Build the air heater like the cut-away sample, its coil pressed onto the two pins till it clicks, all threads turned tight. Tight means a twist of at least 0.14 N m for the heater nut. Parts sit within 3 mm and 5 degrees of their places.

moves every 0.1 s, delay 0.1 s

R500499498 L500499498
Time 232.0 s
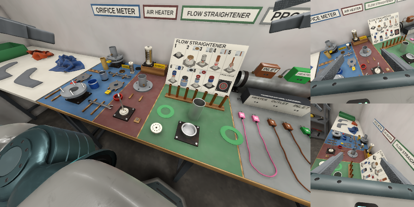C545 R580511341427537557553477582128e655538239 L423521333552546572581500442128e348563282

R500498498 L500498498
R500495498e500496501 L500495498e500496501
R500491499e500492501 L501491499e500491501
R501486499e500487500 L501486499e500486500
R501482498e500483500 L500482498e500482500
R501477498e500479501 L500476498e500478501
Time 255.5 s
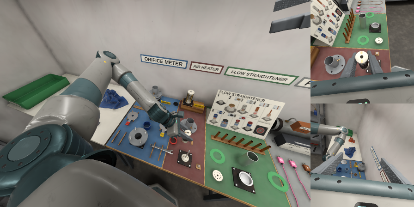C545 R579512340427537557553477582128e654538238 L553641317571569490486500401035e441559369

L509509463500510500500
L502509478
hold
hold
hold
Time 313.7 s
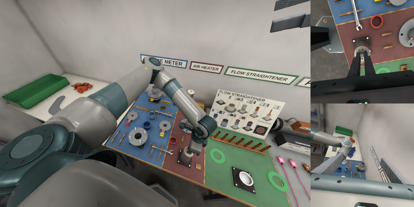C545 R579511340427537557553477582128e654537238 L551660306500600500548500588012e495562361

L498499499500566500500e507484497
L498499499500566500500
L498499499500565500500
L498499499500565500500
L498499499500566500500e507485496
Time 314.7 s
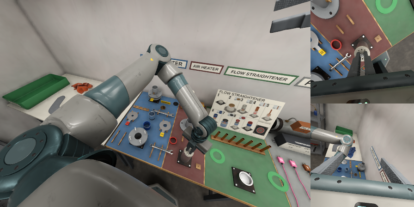C545 R579511340427537557553477582128e653537238 L550661306500600500558500419012e501549358

L498499499501565500500
L498499499500566500500
L498499499500562500500
L498499499500543500500
L498499499500522500500
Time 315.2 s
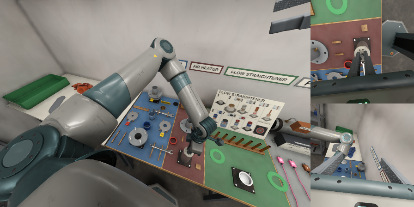C545 R579512340427537557553477582128e654538238 L550661306500600500463500407012e504543356

hold
hold
hold
L498499499500499500510
hold
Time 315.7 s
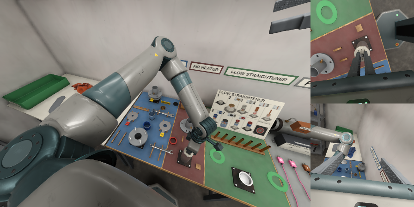C545 R579512340427537557553477582128e654538238 L550661306500600500445500416012e505542355

hold
hold
L499499500500496500500
L499499500500478500500
L499499500500457500500e496508503
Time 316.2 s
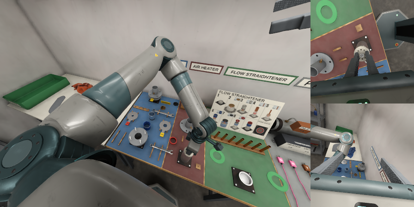C545 R579512340427537557553477582128e654538238 L550661306500600500447500415022e505542356

L499499500500441500500
L499500499500436500500
L498500499500435500500
L499499500501435500500e492513506
L498499500501434500500
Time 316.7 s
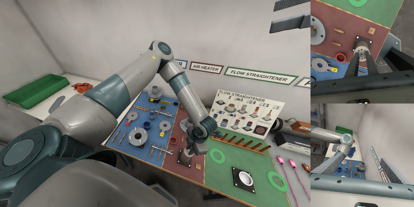C545 R579512340427537557553477582128e654538238 L551661306500600500525500403022e502547358

L499499500501434500500
L498499499500434499500e493514504
L498499499500435499500
L498499500500435499500
L499500499500435500500
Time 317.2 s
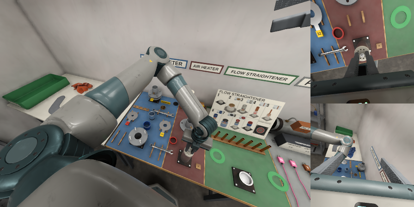C545 R579511340427537557553477582128e653537238 L550661306500600500595500469022e499552359

L499500500500434500500e492516504
L499499500500434500500
L498499500500435500500
L498500499500435500500e494515502
L498499499500435500500
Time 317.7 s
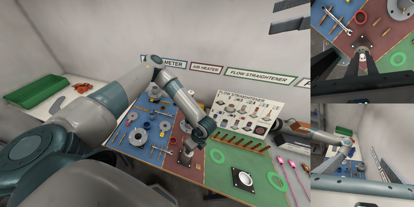C545 R579512340427537557553477582128e654538238 L551662306500600500577500564022e495561361

L499499499500434500500
L499499499500434500500
L499499500500435500500
L498499500500435500500e493516501
L499499500500435500500
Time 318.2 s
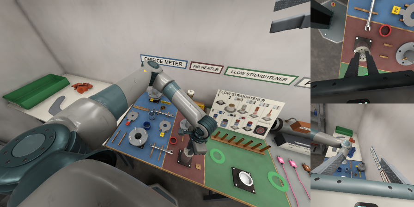C545 R579512340427537557553477582128e654538238 L551661306500600500487500599022e492567362

L498500499501435500500
L499499499501435500500
L498499499500434499500
L499499500500438499500e491518500
L498500500500457499500
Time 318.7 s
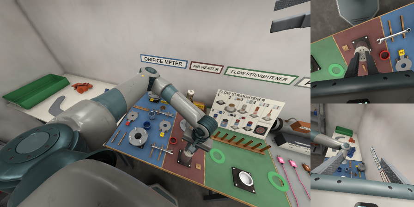C545 R579511340427537557553477582128e654537238 L551660306500600500409500542022e490575362

L499500500500478500500
hold
L499499499500499500478
hold
hold
